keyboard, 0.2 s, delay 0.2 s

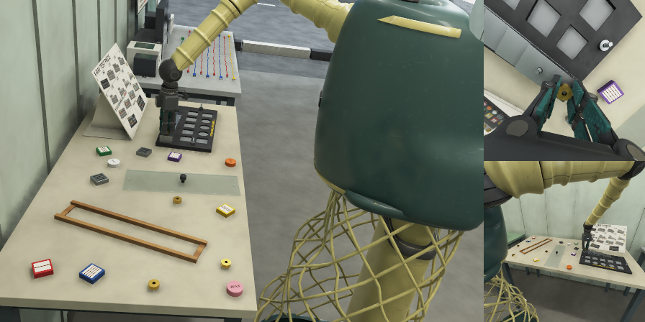R -193 761 1578, 0 100 0, 37 0 -93, 23. Base. Camera 835, 6 48 87, 99 -13 0

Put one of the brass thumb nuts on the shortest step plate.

> e15 x10
